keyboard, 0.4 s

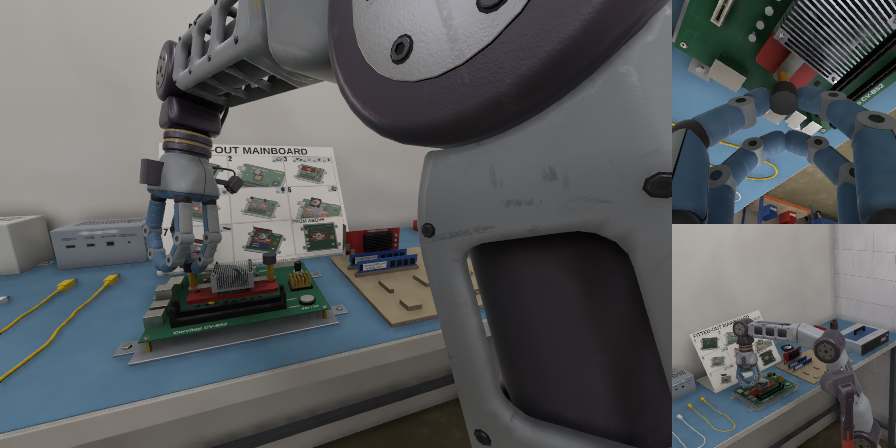R -222 133 352, -10 98 -18, 85 -1 -53, 15, tips 18 -16 146, 18 16 146, -18 6 142, -18 -5 142. Base. Head -19 12. Camera 214, 0 21 98, 100 0 0

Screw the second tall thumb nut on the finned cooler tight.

> r2 z2 thumb 0 -16 7 index 2 26 12 middle 0 12 6 ring 0 -13 6
